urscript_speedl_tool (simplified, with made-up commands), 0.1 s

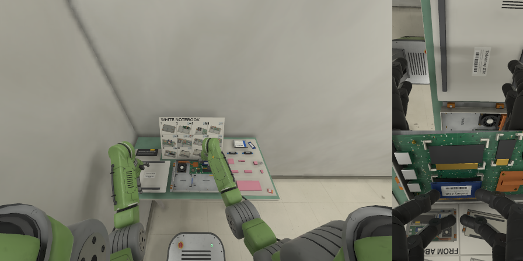R 74 763 442, 0 96 26, -100 0 1, 45, tips 19 -30 146, 18 31 147, -18 10 142, -18 -10 141. L -302 705 296, 0 100 0, 0 0 100, 126, tips 18 74 147, 18 -74 147, -18 -74 147, -18 74 147. Base. Camera 822, 0 74 68, 100 0 0

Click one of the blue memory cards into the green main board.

right: speedl(in_tool([-0.002, 0.007, 0.010, 0.00, 0.00, 0.00]), a=5)
right: rq_move(194)
right: set_thumb([0.000, -0.011, 0.000])
right: set_index([0.000, 0.010, 0.000])
right: set_middle([0.000, 0.000, 0.000])
right: set_ring([0.000, 0.000, 0.000])
left: speedl(in_tool([0.000, 0.000, 0.000, 0.00, 0.00, 0.00]), a=5)
left: rq_move(0)
left: set_thumb([0.000, 0.000, 0.000])
left: set_index([0.000, 0.000, 0.000])
left: set_middle([0.000, 0.000, 0.000])
left: set_ring([0.000, 0.000, 0.000])
set_base([0.000, 0.000, 0.00])
